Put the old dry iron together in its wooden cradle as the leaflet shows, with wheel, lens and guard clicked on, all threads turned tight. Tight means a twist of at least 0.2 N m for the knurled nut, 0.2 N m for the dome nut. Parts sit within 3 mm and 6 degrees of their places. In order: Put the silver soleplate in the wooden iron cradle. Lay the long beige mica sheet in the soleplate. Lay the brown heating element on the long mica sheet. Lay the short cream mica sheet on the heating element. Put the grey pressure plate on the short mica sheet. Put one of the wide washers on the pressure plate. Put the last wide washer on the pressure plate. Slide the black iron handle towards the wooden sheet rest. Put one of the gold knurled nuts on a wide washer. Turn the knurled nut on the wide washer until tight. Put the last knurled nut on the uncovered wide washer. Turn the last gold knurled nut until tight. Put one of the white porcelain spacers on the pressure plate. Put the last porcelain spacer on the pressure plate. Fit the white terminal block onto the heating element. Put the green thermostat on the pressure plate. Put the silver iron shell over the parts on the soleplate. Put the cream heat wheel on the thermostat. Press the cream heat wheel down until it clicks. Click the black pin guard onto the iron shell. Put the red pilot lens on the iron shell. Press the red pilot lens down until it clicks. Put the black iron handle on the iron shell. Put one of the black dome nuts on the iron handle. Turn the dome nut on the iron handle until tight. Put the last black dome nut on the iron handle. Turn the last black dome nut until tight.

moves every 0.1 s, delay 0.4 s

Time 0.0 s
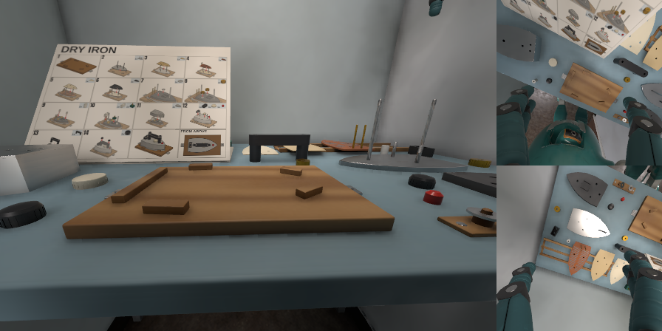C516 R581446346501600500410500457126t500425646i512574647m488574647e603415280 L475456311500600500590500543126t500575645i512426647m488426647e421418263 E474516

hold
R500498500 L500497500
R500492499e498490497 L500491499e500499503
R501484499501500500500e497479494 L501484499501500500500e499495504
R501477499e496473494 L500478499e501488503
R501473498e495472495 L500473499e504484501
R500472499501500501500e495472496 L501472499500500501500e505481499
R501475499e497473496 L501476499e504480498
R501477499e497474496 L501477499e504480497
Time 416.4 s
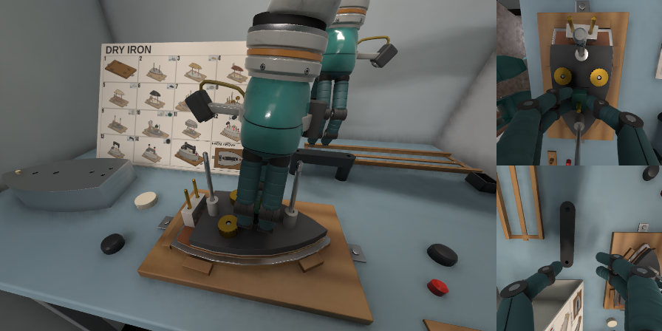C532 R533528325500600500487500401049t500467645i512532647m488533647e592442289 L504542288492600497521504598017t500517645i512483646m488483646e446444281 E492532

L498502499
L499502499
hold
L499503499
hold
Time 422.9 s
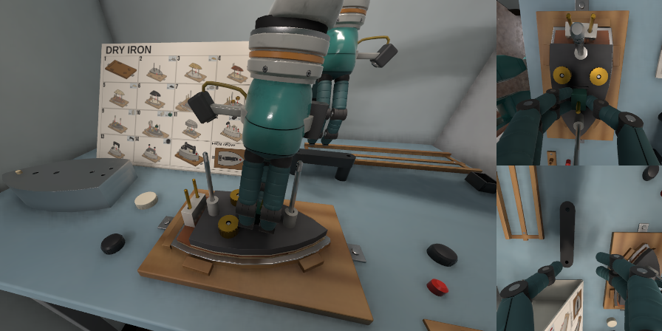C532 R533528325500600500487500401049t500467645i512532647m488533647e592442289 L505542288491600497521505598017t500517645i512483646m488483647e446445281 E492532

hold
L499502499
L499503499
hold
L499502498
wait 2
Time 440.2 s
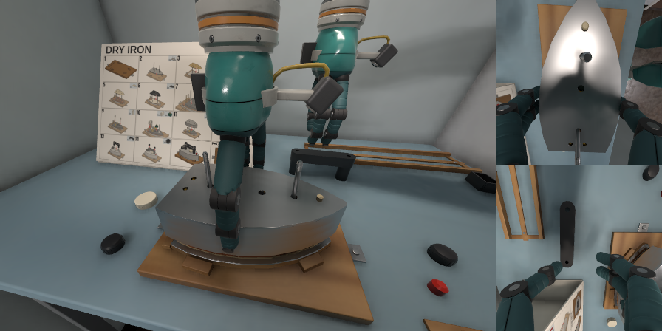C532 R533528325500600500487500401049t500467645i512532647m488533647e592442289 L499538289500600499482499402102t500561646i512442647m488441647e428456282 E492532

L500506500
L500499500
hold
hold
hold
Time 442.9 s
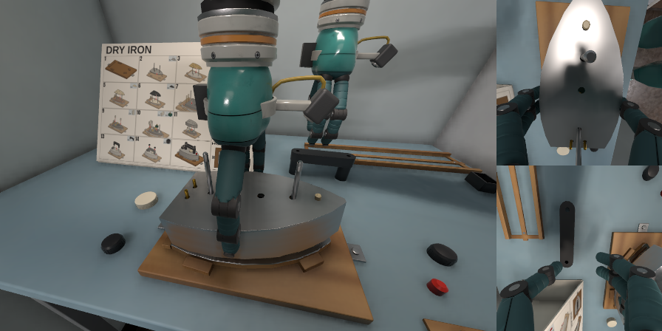C532 R533528325500600500487500401049t500467645i512532647m488533647e592442289 L499539289501600499482499402102t500562646i512443647m488442647e428458282 E492532

L500505500
L500506500
L500507500
L500508500
L500500501
hold
L500500500
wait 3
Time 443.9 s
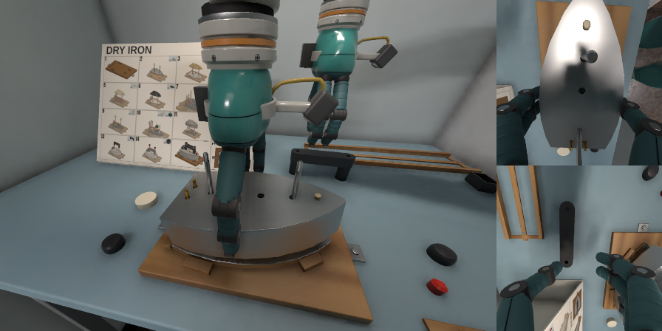C532 R533528325500600500487500401049t500467645i512532647m488533647e592443290 L499539290500600499482499402102t500562646i512444647m488442647e428458282 E492532

hold
L499501501
L499502502
L498502501
L498502500
L498502499
hold
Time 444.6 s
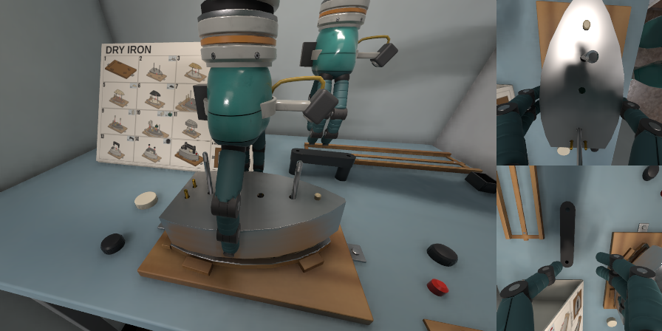C532 R533528325500600500487500401049t500467645i512532647m488533647e592442289 L499540290501600499481499402102t500562646i512444647m488442647e428458282 E492532

L499502498
L500502498
L501502499
L501502500
L501502501
L500502501
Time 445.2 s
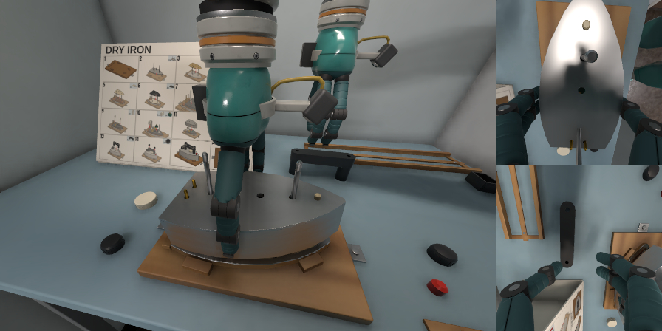C532 R533528325500600500487500401049t500467645i512532647m488533647e592442289 L499540289501600499482499402102t500562646i512443647m488442647e428458282 E492532

L499502501
L499503501
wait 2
L499502501
L499501501500500501500
L499501501500500503500
L500501501501500505500
L500501500502500507500
L500501500502500506500
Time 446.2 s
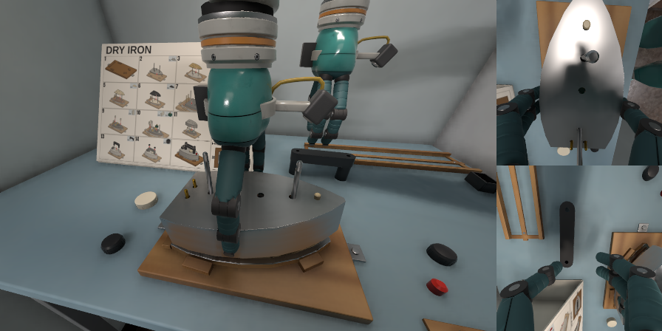C532 R533528325500600500487500401049t500467645i512532647m488533647e592443289 L499540290500600499481499402102t500562646i512443647m488442647e428458282 E492532

L500502500501500504500
hold
hold
hold
L499502500
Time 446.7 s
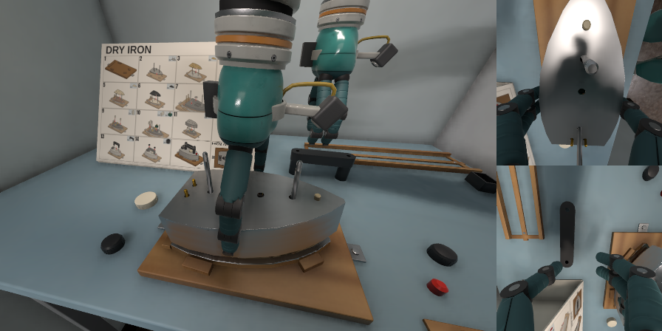C532 R533528325500600500487500401049t500467645i512532647m488533647e592442289 L499540290492600501481499402102t500562646i512443647m488442647e434456283 E492532

hold
L500501500
L499501500
hold
L499500501
L500500501
hold
L502499500
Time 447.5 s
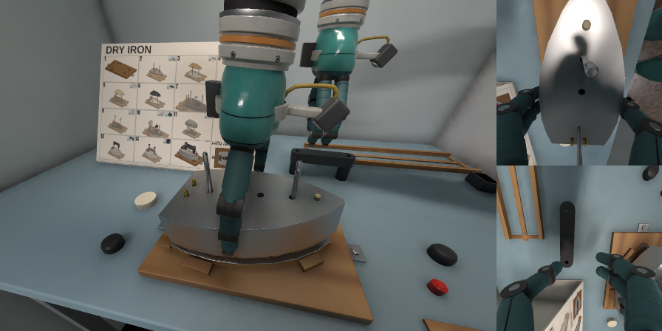C532 R533528325500600500487500401049t500467645i512532647m488533647e592442289 L499539290491600501481499402102t500562646i512443647m488442647e434456283 E492532

L502500500
L501502500
Lt500476501i500518500m500520501
L500501500
L500502500
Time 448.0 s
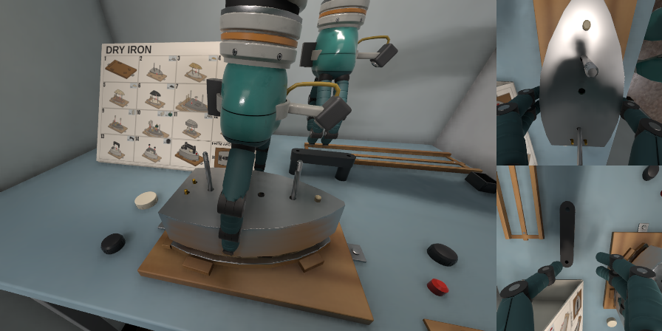C532 R533528325500600500487500401049t500467645i512532647m488533647e592442289 L499539290491600501481499402102t500562646i512443647m488442647e434456283 E492532

L500503500
L500503500
L500503500500500501500
L500503500500499503500
L500503500500499503500
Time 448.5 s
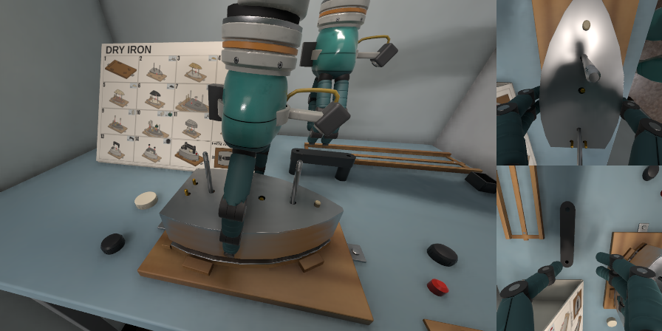C532 R533528325500600500487500401049t500467645i512532647m488533647e592442289 L499541290491600501481499402102t500562646i512443647m488442647e434457283 E492532

L500503500501499503500
L500504500
L500504500501500502500
L499504500
L499504500500500502500
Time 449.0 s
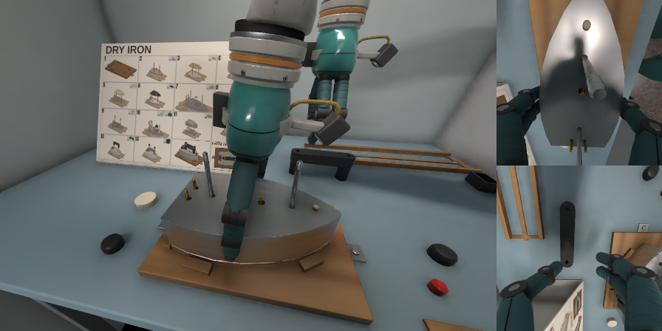C532 R533528325500600500487500401049t500467645i512532647m488533647e592442289 L499542290487599502482499402102t500562646i512443647m488442647e437458283 E492532

L499504500500500502500
L499503500500500502500
L499503500499500502500
hold
R500500500 L500500500500500500500
